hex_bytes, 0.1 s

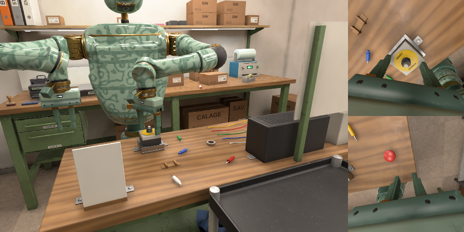R -368 243 662, -1 100 0, -94 -1 -33, 30. L -99 285 717, 0 100 0, -76 1 65, 74. Camera 361, -1 32 95, 100 3 0

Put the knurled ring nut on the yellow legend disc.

800800800800800800BA17C37B875D7FB7FE7AC54D
